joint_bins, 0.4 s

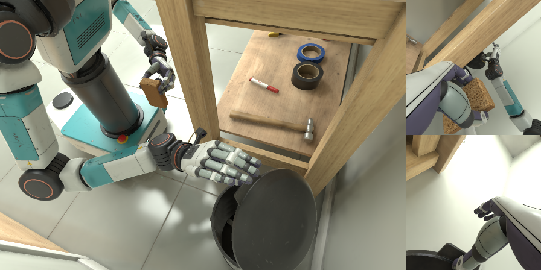R joints 21 29 -22 118 -96 -43 106, 631 -212 598, 97 -16 -17, 17 -3 98, 93, tips 15 -10 122, 21 103 119, 4 105 123, -13 105 119, -28 102 98. L joints -34 23 -11 127 131 -38 -47, 241 23 476, 0 -100 0, -100 0 0, 56, tips 16 -11 123, 23 -81 123, 6 -81 123, -8 -28 64, -17 -31 56. Torso joints 21. Camera 674 -380 1018, -32 44 -84, 91 40 -13

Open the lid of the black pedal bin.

168 123 141 109 168 153 103 255 128 128 128 128 128 128 128 128 128 128 128 128 128 128 128 128 128 128 128 128 128 128 111 128 128 128 128 128 128 128 128 128 128 128 128 128 128 128 128
